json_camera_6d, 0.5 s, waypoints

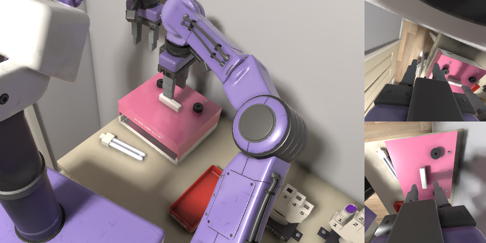R -20 -87 857, -11 65 75, 57 -58 58, 42. L -106 -226 944, -11 65 75, 87 43 -25, 42. Base. Camera 749, 11 -65 -75
{"right": {"position": [-0.020, -0.087, 0.857], "rotation": [-0.812, -0.495, 0.309, 0.573, -0.580, 0.579], "gripper": 0.042}, "left": {"position": [-0.106, -0.226, 0.944], "rotation": [0.488, -0.625, 0.610, 0.867, 0.431, -0.252], "gripper": 0.042}, "base": [0.000, 0.000, 0.000]}

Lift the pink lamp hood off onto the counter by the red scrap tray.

{"right": {"position": [-0.033, -0.055, 0.895], "rotation": [-0.773, -0.533, 0.344, 0.625, -0.546, 0.559], "gripper": 0.042}, "left": {"position": [-0.114, -0.233, 0.955], "rotation": [0.553, -0.592, 0.586, 0.826, 0.482, -0.292], "gripper": 0.042}, "base": [0.000, 0.000, 0.000]}
